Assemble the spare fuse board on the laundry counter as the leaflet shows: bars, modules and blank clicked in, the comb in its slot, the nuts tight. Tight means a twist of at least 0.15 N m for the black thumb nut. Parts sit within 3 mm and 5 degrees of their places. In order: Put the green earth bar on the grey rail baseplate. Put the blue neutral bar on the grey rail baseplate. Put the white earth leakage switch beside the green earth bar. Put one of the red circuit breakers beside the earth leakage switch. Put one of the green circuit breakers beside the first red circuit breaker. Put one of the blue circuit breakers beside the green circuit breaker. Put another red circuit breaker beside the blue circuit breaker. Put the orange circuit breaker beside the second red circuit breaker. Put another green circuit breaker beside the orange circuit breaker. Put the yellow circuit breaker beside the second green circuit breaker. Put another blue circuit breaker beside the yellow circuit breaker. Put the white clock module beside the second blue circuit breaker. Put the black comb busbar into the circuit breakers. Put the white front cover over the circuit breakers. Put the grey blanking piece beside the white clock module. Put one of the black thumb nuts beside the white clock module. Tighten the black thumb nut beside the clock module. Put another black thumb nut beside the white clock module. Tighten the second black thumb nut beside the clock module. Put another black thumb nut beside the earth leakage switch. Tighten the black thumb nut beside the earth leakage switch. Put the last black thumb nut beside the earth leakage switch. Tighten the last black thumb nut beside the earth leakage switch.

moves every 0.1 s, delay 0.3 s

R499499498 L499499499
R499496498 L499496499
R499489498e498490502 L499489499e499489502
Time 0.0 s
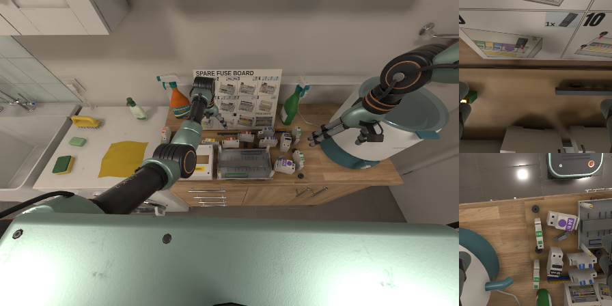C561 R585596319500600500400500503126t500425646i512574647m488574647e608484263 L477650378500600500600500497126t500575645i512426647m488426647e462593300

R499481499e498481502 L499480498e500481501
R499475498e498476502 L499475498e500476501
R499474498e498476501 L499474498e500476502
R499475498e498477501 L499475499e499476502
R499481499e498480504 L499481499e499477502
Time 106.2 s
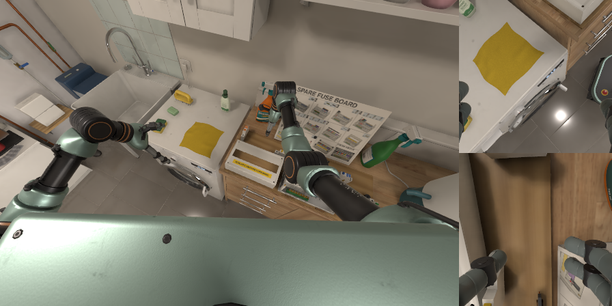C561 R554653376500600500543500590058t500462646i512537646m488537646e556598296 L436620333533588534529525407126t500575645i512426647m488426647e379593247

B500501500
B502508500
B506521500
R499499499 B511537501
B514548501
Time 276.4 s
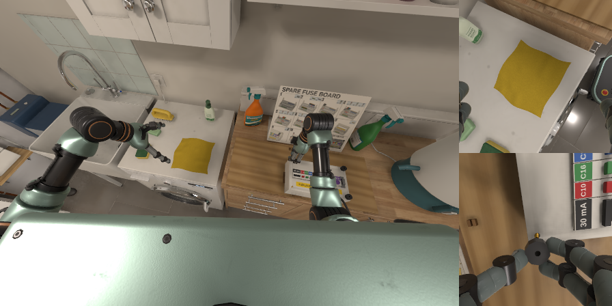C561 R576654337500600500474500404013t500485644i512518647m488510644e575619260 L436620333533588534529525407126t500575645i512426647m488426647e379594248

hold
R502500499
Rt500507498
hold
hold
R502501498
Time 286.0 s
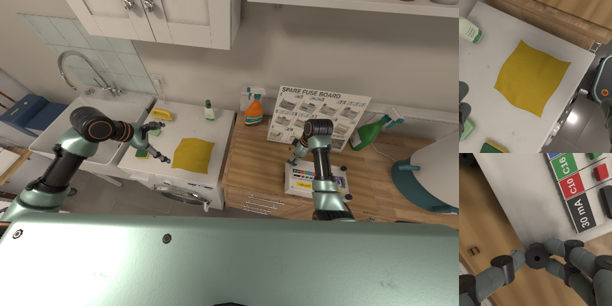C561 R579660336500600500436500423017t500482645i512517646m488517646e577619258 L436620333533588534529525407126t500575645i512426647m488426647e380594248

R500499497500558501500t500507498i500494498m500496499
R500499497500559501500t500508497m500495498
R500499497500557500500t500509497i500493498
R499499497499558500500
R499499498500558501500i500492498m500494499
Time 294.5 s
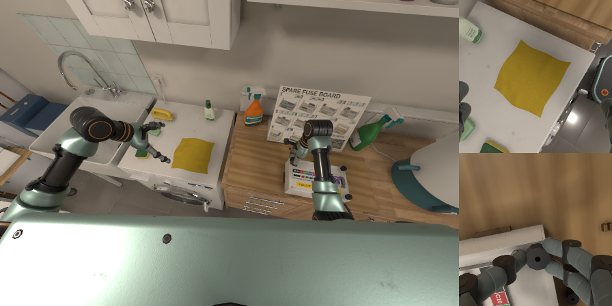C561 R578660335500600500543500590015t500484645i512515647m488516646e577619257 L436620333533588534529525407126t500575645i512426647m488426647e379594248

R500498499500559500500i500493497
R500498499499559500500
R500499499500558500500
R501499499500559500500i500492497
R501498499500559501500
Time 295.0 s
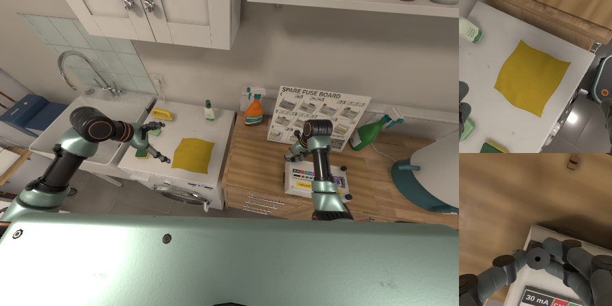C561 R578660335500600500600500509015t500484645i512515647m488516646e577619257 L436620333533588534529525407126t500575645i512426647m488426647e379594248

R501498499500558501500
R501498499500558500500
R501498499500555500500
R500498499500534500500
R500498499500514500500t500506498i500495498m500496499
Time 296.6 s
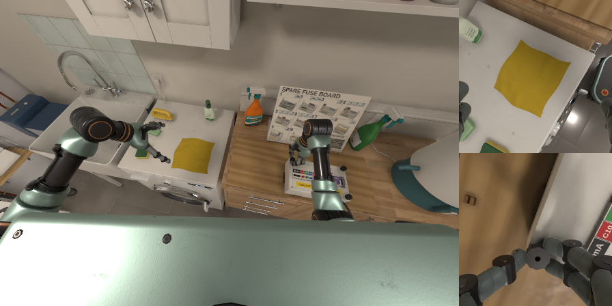C561 R578660336500600500520500402015t500484645i512516647m488516646e577619258 L436620333533588534529525407126t500575645i512426647m488426647e379594248

R498498498500453500500t500498500i500503500m500503500
R499498498500443500500t500497500i500504500m500505500
R500499498500440500500t500497500
R501499498501440500500i500502499m500502500
R501500498501440500500
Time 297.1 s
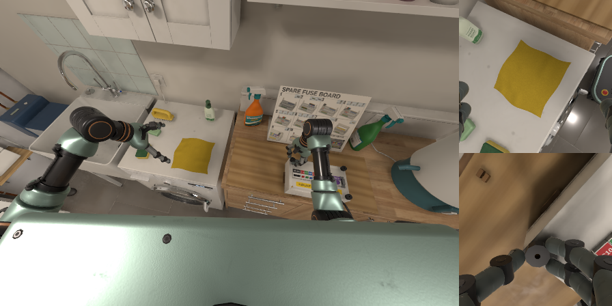C561 R578660335500600500562500422021t500481646i512519647m488518646e577619258 L436620333533588534529525408126t500575645i512426647m488426647e379594248

R501500498500440500500
R501499498500441500500t500499500
R501499498501439500500
R502499498501440500500
R502500498500440499500
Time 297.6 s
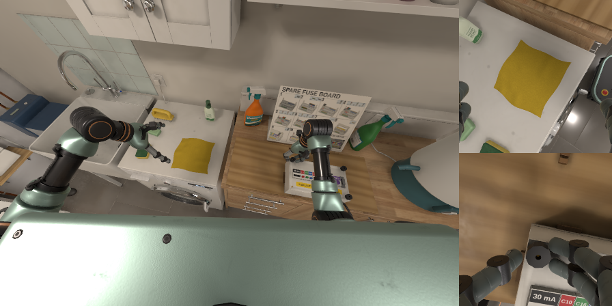C561 R578660335500600500598500517026t500478646i512521646m488521646e577619257 L436620333533588534529525407126t500575645i512426647m488426647e379594248

R502499499500440499500
R501499499500440500500m500501500
R502499500500440500500
R501500500501440500500
R501499500501441500500
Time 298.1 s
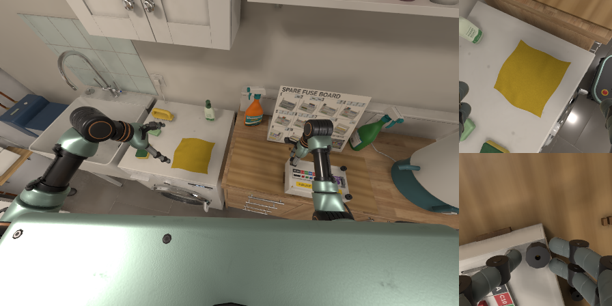C561 R579660335500600500531500595027t500477646i512521646m488521646e577619257 L436620333533588534529525407126t500575645i512426647m488426647e379594248

R501499500500440500500
R501499500500441500500
R500499501500440500500
R500499501501439499500
R499499500501439499500
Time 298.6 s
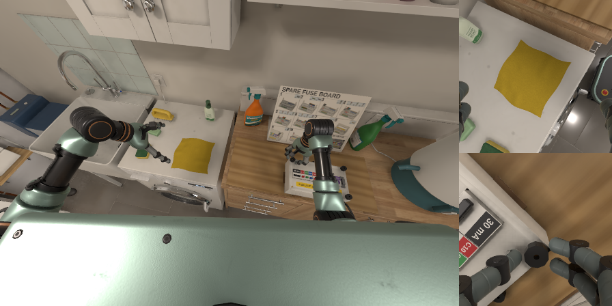C561 R579660335500600500432500573027t500477646i512521646m488522646e578619257 L436620333533588534529525407126t500575645i512426647m488426647e379594248

R499500499500440500500
R499499499500441500500
R499499500500441500500
R498499499501440500500
R499499499501445500500
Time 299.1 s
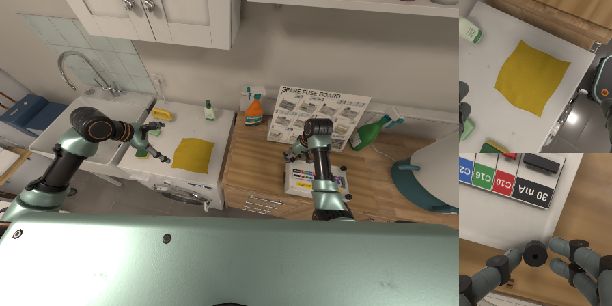C561 R579660336500600500403500474027t500477646i512521646m488522646e577619258 L436620333533588534529525407126t500575645i512426647m488426647e380594248

R499499498500464500500
R500499499500486500500
hold
hold
hold
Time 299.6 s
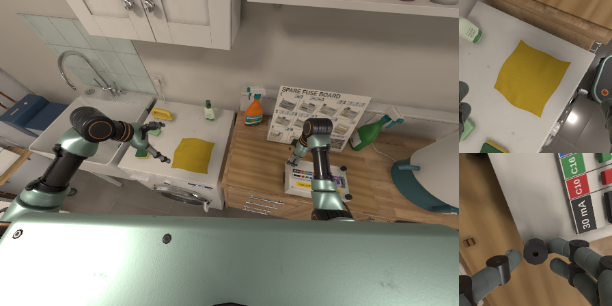C561 R578660336499600500456500410027t500477646i512521646m488522646e577619258 L436620333533588534529525407126t500575645i512426647m488426647e380594248

hold
R501500499
hold
R501500499
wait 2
R501499498500501500500t500505500i500497500m500496500
R500499498500502500500t500511500i500489500m500488500
R500499498500503500500t500506499i500495500m500495500
R500500499500503500500t500506498i500497499m500497499
R500500499500503500500t500513493i500492496m500494496
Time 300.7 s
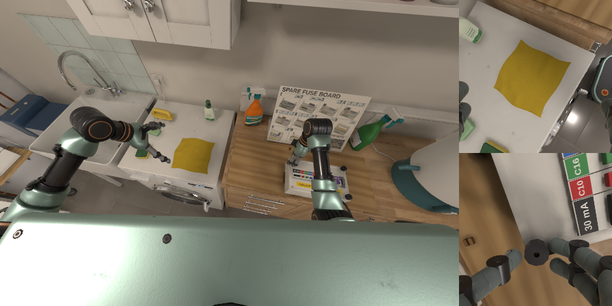C561 R578660336499600500456500410026t500478646i512521646m488521646e577619258 L436620333533588534529525407126t500575645i512426647m488426647e379594248

R500499499500507500500t500520490i500485494m500489495
R500499499500525500500i500485494
R501499499500545500500t500520491i500483494m500490496
R501498499500556500500
R501498498500557500500
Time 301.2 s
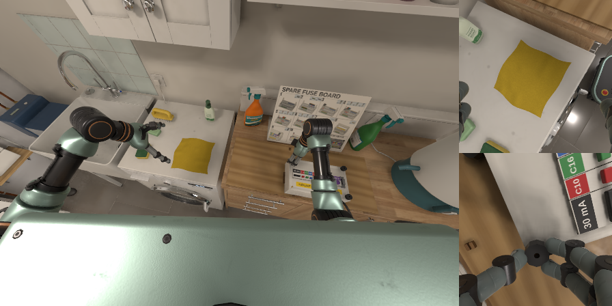C561 R578660336500600500450500413014t500484645i512518646m488512644e577619258 L436620333533588534529525407126t500575645i512426647m488426647e379594248

R501498498500557500500
R501498498500558500500
R501498498500557501500
R501498498500558501500
R500498498500558500500
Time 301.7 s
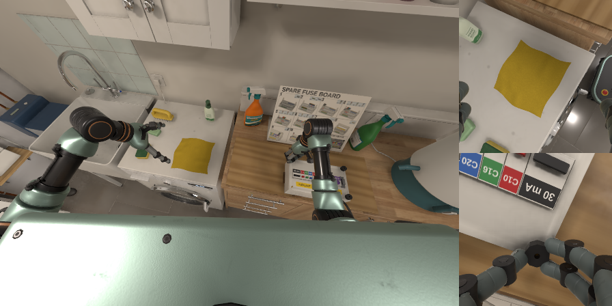C561 R579660336500600500401500487013t500484645i512517646m488512644e577619258 L436620333533588534529525407126t500575645i512426647m488426647e379594248

R500498498500557500500
R500498498500557500500
R500498498500557500500
R500498498500557500500t500517492i500485494m500492497
R499498498500556500500t500516494m500493498
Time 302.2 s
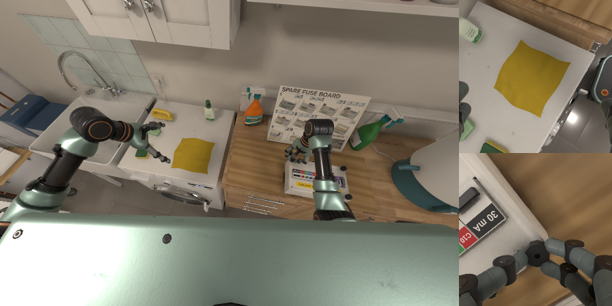C561 R579660335500600500438500578013t500484645i512517646m488512644e578619258 L436620333533588534529525407126t500575645i512426647m488426647e379594248

R499498498500557500500t500514494i500487495m500494498
R499499498500557500500t500516493i500485494m500492497
R499499498500558501500t500515494i500487495m500494498
R499498498500557501500t500517493i500485494m500492497
R499499499500557500500t500518491i500484493m500491496
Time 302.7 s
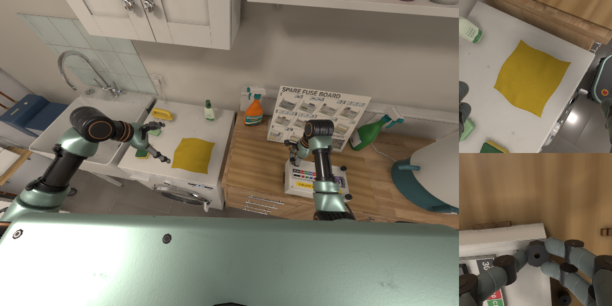C561 R579660335500600500534500594014t500484645i512517646m488512645e578619257 L436620333533588534529525407126t500575645i512426647m488426647e379594248

R499499499499556500500t500519491i500483493m500490496
R499498499500557500500t500514494i500487495m500494498
R499498499500554500500t500515494i500486495m500493498
R500498499500534500500t500514494i500487495m500494498
Rt500513495
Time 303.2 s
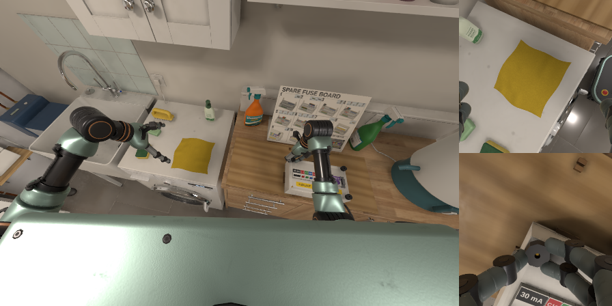C561 R578660334500600500598500519013t500484645i512517646m488512645e577619257 L436620333533588534529525407126t500575645i512426647m488426647e379594248

R501499498500503500500
Rt500514494
Rt500517492i500485494m500492496
R500499498500502500500t500520491i500483493m500490496
R500498499500517501500
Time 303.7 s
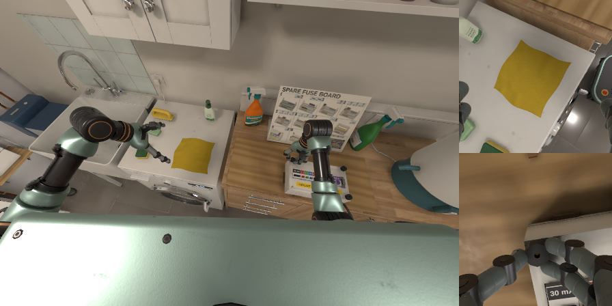C561 R578660335500600500595500468014t500484645i512517646m488512645e577619257 L436620333533588534529525407126t500575645i512426647m488426647e379594248

R500498499500533501500t500519491
R500498499500542500500i500482493
R500498499500540500500t500517493i500484494m500492497
R500498499500527500500t500519491i500483493m500490496
R500498499500511500500
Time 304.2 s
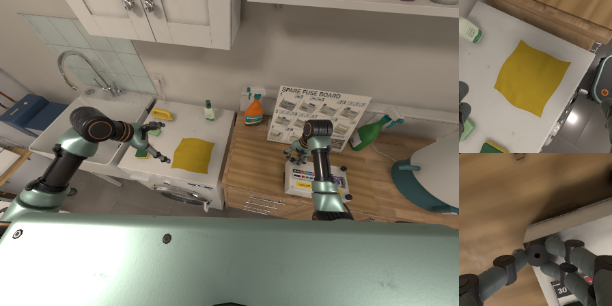C561 R578660335499600500584500446013t500484645i512517646m488512645e577619257 L436620333533588534529525407126t500575645i512426647m488426647e379594247

hold
hold
R500498499500523500500
R500498499500543500500
R500498499500534500500
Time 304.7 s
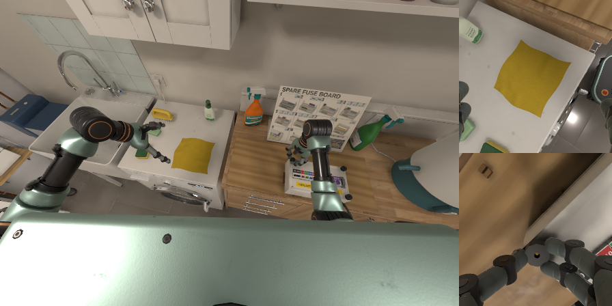C561 R578660335500600500558500419013t500484645i512517646m488512645e576619257 L436620333533588534529525407126t500575645i512426647m488426647e379594247

R500498499500514500500
Ri500482493m500494497
hold
Rt500514494i500486495m500497499
R503498499501498500500t500505499i500495499m500499500
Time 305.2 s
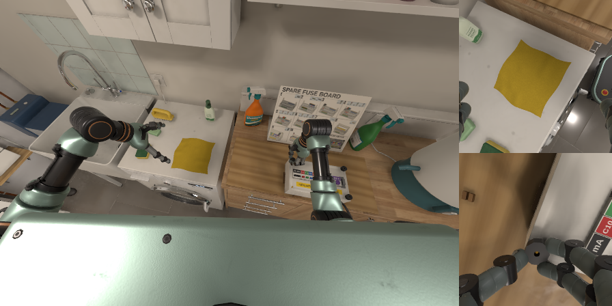C561 R578660335500600500520500402011t500485645i512517646m488508644e576619257 L436620333533588534529525407126t500575645i512426647m488426647e380594247

R504498499501493500500t500499500i500501500m500501500
R503499499500477500500t500498500i500502500m500502500
R503499499500460500500t500497500i500503500m500503500
R503499499500450500500t500497499i500503499m500505500
R504499499501447500500i500502499
R503499499501448500500i500501500m500504501
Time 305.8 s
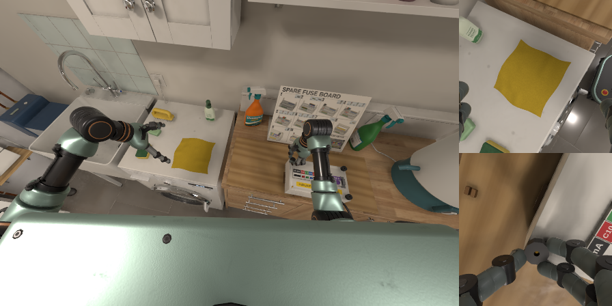C561 R578660335500600500534500406015t500482646i512519647m488509644e577619258 L436620333533588534529525407126t500575645i512426647m488426647e380594248

R502499498501447500500t500499500i500498500m500503500
R502499499501447499500i500498500m500504501
R501500498500448500500
R501500498500448500500m500499500
R502499498501448500500
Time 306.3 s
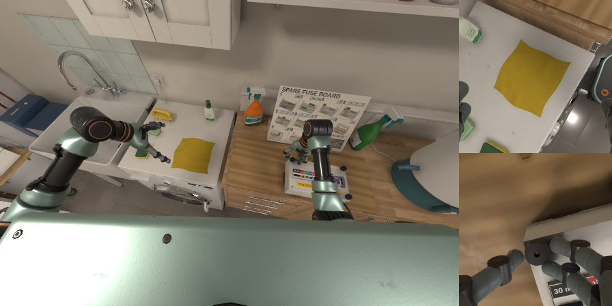C561 R578660335500600500595500469022t500480645i512522646m488514644e577619257 L436620333533588534529525408126t500575645i512426647m488426647e380594248

R502499498501448500500
R502499498500451500500
R501500499500470500500
R500499499500488500500
R500499499
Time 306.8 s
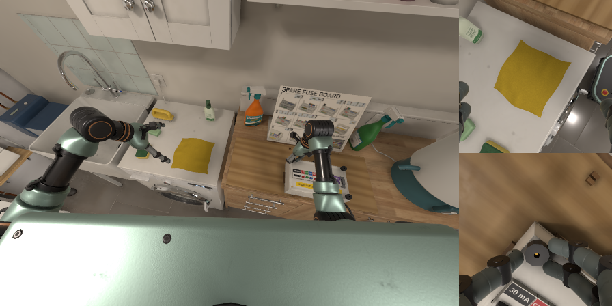C561 R579660335500600501581500559021t500479645i512521646m488514644e578619256 L436620333533588534529525407126t500575645i512426647m488426647e380594248

R500499499500500500500
Rt500503501i500497501m500501503
R500499499500501500500t500510501i500489501
R500499500500502500500t500507500m500499502
R500500499500503500500t500501499i500499499m500499500
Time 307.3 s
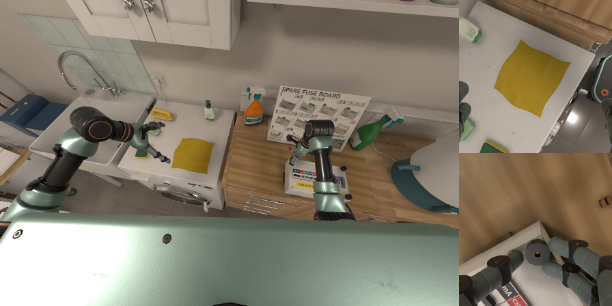C561 R579660334500600500562500578021t500479645i512520646m488514644e578619257 L436620333533588534529525407126t500575645i512426647m488426647e379594248

R500501499500503500500t500508496i500493496m500494497
R500500499500503500500t500517492i500487494m500488495
R500499499500506500500t500518492i500485494m500488495
R500499499500516500500t500514494i500487495m500493497
R499499500500527500500t500516493i500485494m500493497
